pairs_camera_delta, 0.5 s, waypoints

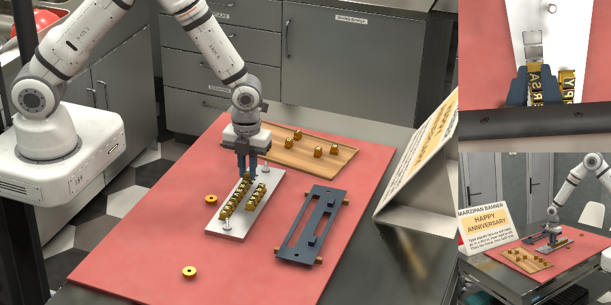R 46 50 1893, 3 85 52, 92 18 -34, 15. Base. Camera 1982, -2 -85 -53

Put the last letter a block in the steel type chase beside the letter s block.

position x=+0 y=+12 z=+7 grip=-6
